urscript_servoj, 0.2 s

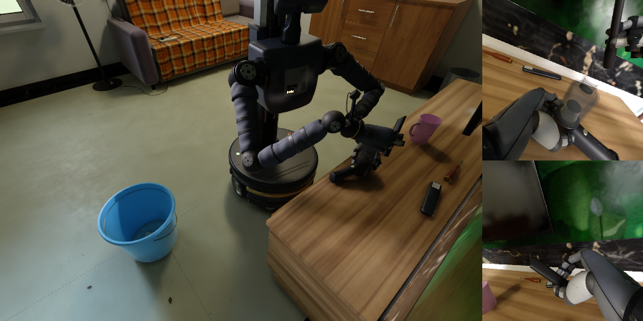R joints 43 17 -41 113 38 -56 64, 537 88 681, 5 82 -57, 95 14 29, 17, tips 15 29 125, 24 61 125, 6 61 126, -10 43 56, -22 42 51. L joints 25 54 -63 131 -15 -53 142, 476 103 505, 44 -75 -50, -86 -51 0, 46, tips 15 -14 124, 20 -74 126, 4 -76 125, -13 -74 122, -27 -72 109. Torso joints 290. Base. Camera 858 -634 1171, -66 32 -68, 46 89 -2
servoj([0.7590, 0.2953, -0.7185, 1.9716, 0.6555, -0.9748, 1.1236]) # right
rq_move(211) # right
set_thumb([0.015, 0.029, 0.125]) # right
set_index([0.024, 0.061, 0.125]) # right
set_middle([0.006, 0.061, 0.126]) # right
set_ring([-0.010, 0.043, 0.056]) # right
set_little([-0.022, 0.042, 0.051]) # right
servoj([0.4374, 0.9498, -1.1028, 2.2820, -0.2641, -0.9210, 2.4796]) # left
rq_move(132) # left
set_thumb([0.015, -0.014, 0.124]) # left
set_index([0.020, -0.074, 0.126]) # left
set_middle([0.004, -0.076, 0.125]) # left
set_ring([-0.013, -0.074, 0.122]) # left
set_little([-0.027, -0.072, 0.109]) # left
set_torso([0.290])
set_base([0.000, 0.000, 0.0000])

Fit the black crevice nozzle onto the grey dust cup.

servoj([0.6325, 0.2871, -0.6850, 2.0539, 0.6179, -0.8512, 1.1552]) # right
rq_move(250) # right
set_thumb([0.017, 0.055, 0.115]) # right
set_index([0.022, 0.050, 0.121]) # right
set_middle([0.006, 0.046, 0.119]) # right
set_ring([-0.010, 0.042, 0.056]) # right
set_little([-0.021, 0.041, 0.051]) # right
servoj([0.4365, 0.9502, -1.1020, 2.2810, -0.2639, -0.9189, 2.4823]) # left
rq_move(172) # left
set_thumb([0.016, -0.051, 0.114]) # left
set_index([0.020, -0.054, 0.121]) # left
set_middle([0.005, -0.065, 0.122]) # left
set_ring([-0.012, -0.068, 0.121]) # left
set_base([0.000, 0.000, -0.0001])
